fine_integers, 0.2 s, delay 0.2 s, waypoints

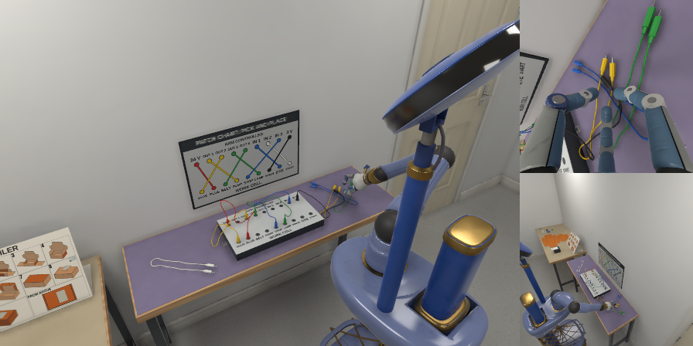R 529 -326 71, 71 7 -70, -69 -7 -72, 27, tips 0 -21 146, 19 10 146, -19 11 147. Base. Camera -386 811 1157, 69 -45 -57, -58 -81 -6
52902,-32600,7050,-18258,16464,-7009,2699,0,-2149,14641,1858,1048,14624,-1855,1118,14664,0,0,0

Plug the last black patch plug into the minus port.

53373,-32398,5202,-18165,16395,-7098,2716,0,-2162,14634,1885,1068,14638,-1911,1138,14617,-6,-10,0
